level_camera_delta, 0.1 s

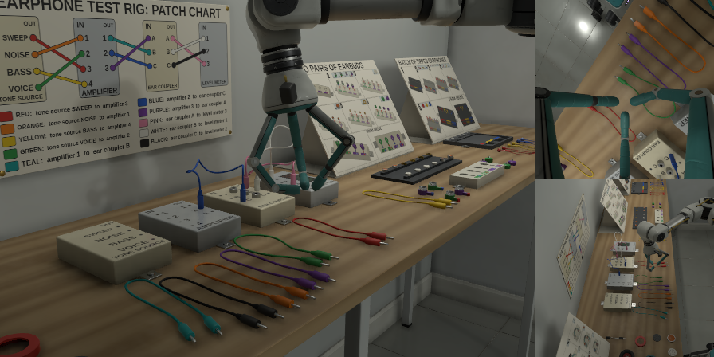R 62 240 788, 19 98 -11, -83 21 51, 21, tips 0 -17 167, 15 8 167, -14 8 167. Base. Camera 318, 0 25 97, 100 0 0

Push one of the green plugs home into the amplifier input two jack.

R514534496499499499501t500499500i501500500m499501500 B500500500
